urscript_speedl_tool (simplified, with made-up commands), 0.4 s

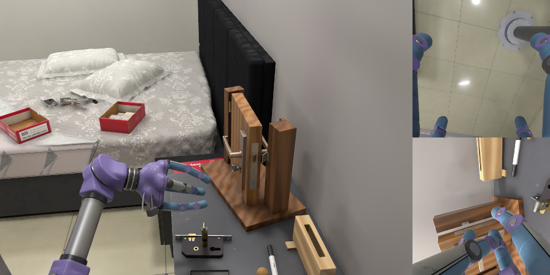R -28 648 856, 92 35 18, -37 58 73, 0, tips 0 27 162, 33 5 189, -1 34 189, -33 3 189. L -896 320 1067, 0 100 0, 90 0 -43, 195, tips 0 110 179, 110 0 179, 0 -110 179, -110 0 179. Camera 872, -1 49 87, 100 2 0

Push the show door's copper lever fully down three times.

right: speedl(in_tool([0.000, 0.000, 0.000, 0.00, 0.00, 0.00]), a=5)
right: rq_move(246)
right: set_thumb([0.000, -0.060, 0.039])
right: set_index([0.007, -0.012, -0.131])
right: set_middle([0.003, 0.004, -0.130])
right: set_ring([-0.003, -0.009, -0.132])
left: speedl(in_tool([0.000, 0.000, 0.000, 0.00, 0.00, 0.00]), a=5)
left: rq_move(0)
left: set_thumb([0.000, 0.000, 0.000])
left: set_index([0.000, 0.000, 0.000])
left: set_middle([0.000, 0.000, 0.000])
left: set_ring([0.000, 0.000, 0.000])
